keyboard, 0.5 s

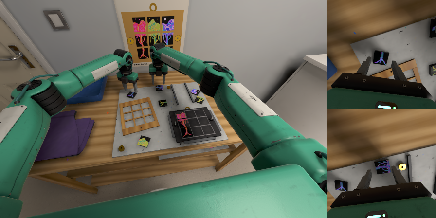R -32 498 671, -2 100 0, 100 2 9, 60. L -207 500 596, -1 100 -1, 95 1 -31, 61. Base. Head -10 49. Camera 556, 0 75 66, 100 0 0

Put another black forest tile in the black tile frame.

R> d3 f16 s2 q1
